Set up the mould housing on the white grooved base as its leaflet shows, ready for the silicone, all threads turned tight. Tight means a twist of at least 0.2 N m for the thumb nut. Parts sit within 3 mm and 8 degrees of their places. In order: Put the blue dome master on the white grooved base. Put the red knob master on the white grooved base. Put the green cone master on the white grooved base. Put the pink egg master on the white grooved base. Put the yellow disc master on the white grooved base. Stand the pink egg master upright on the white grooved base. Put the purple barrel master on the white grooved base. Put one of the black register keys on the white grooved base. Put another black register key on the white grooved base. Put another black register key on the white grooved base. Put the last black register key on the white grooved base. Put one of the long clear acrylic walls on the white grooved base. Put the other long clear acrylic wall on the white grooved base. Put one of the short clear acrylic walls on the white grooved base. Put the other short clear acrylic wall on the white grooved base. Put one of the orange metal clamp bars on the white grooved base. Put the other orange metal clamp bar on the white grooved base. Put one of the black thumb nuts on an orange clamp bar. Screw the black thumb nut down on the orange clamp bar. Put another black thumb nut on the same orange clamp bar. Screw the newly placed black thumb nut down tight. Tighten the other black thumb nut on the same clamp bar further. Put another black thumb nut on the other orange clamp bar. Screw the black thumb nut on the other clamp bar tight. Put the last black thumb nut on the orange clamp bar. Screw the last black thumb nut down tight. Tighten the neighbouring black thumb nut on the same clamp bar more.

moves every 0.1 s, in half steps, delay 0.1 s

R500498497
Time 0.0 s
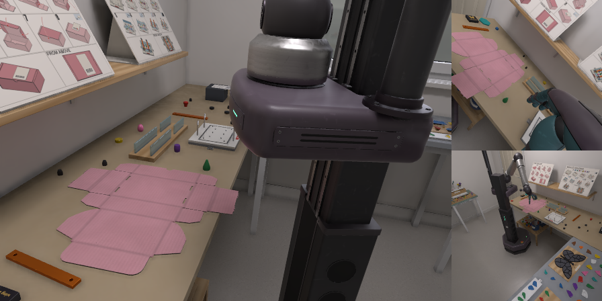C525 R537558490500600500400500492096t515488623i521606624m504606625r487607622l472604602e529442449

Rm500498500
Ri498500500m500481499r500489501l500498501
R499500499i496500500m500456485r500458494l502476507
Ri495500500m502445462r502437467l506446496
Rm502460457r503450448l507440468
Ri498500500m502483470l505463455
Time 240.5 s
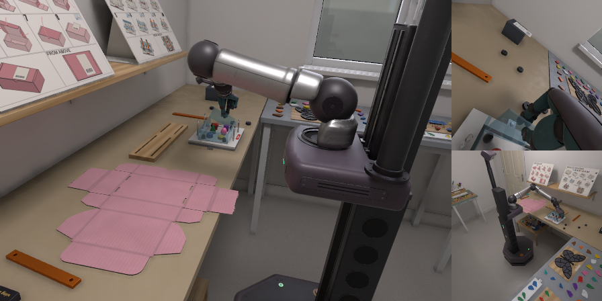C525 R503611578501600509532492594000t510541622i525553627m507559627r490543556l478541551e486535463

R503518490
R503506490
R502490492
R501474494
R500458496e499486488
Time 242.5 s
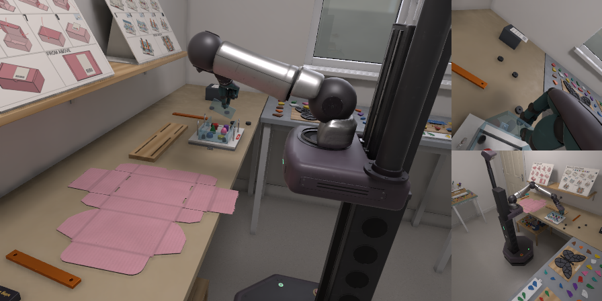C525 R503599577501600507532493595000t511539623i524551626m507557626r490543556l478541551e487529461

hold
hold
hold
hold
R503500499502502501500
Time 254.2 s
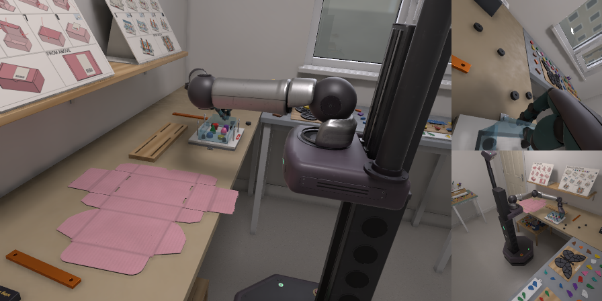C525 R504614578527596496560486579000t507542622i525550626m508559627r490543556l478541551e487558469

R504504505
R503504506503500499500
R504502505505500498500
R503502499513500497500
R502502492522500496500
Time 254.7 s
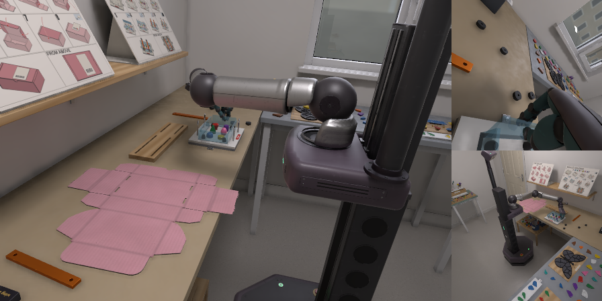C525 R504615579527596495560487579000t507542622i525550626m508559627r490543556l478541551e488558471

R500504487528500494500e487550446
R498504481531500493500
R498506481529500492500t507514495i497493497m498490496
R499508484525500495500
R502508488518500496500
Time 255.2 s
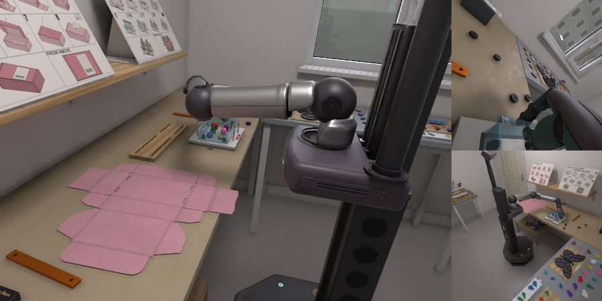C525 R503616577531594513559470575000t507542622i524550625m507559627r490543556l478541551e485568459

R502506492
hold
hold
hold
Rt504507498i499497499m500495498
Rt501500500i500499500m500499500
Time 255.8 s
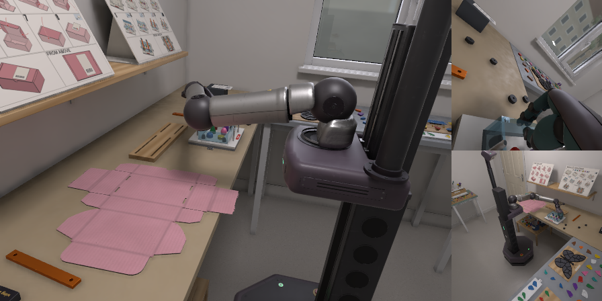C525 R503616576533593519558464573000t507542622i524551626m507560628r490543556l478541551e485570457

Rt500498500i500502500m500502500
Rt500496500i500504500m499504500
Rt502488501i501513499m499509498r500499502l500499501
Rt506484502i500517500r500497503l501497503
Rt506491502i499511500m500504499r500499505l500498505
Rt505497501i499504500m500500499r500499503l500499503
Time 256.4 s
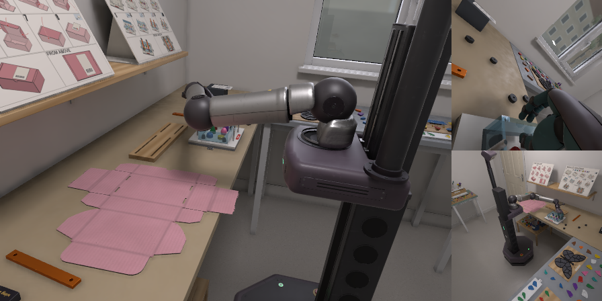C525 R503617576533593519558465573024t511528623i525565625m506568626r490541558l479539553e485571457

Rm500498500r500500502l500500502
Rr500500502l501500502
Rm500499500r500500502
Rt501500500r500500502
R503488499r500500502l500500502
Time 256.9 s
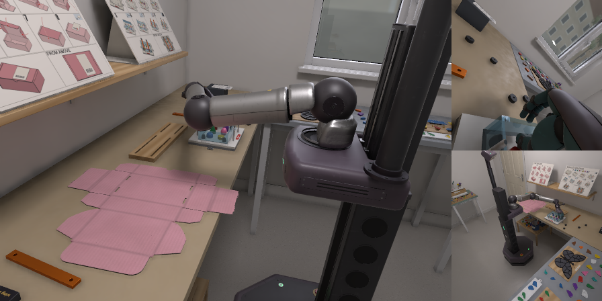C525 R503617576533593519558465573024t514527624i524567625m506567626r490541563l479539557e485571457

R503470499r500500502
R500452496495502506500r500500502
R498442490487502516500l500500501
R495440479481504524500r500499501
R492444467475504530500e491406504
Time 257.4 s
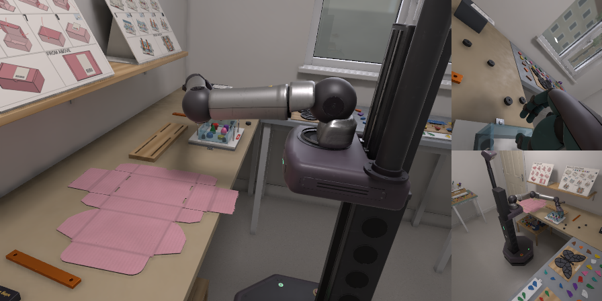C525 R503608575526596513561473574024t515527624i524567625m506567626r490541565l478539559e484561457

R487452460474504529500
R486462457475504527500
R488474462479502523500
R491482470486502518500
R495488479490502511500
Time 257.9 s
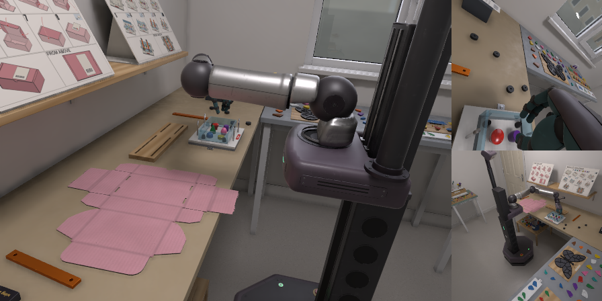C525 R499601566508600497566497575024t515527624i524567625m506567626r490540566l478539559e483545457

R497494487495500506500
hold
hold
hold
hold
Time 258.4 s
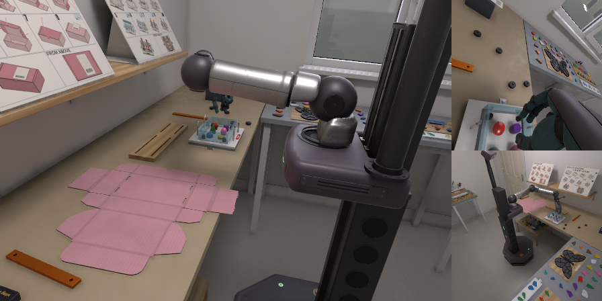C525 R499601565506600495566500575024t515527624i524567625m506567626r490540566l478539559e483543456

hold
Rt500496501i500505501m500497498
Rt500485503i498517503m499485487
Rt500472501i497530501m499479470
Rt500469499i494530498m500481461
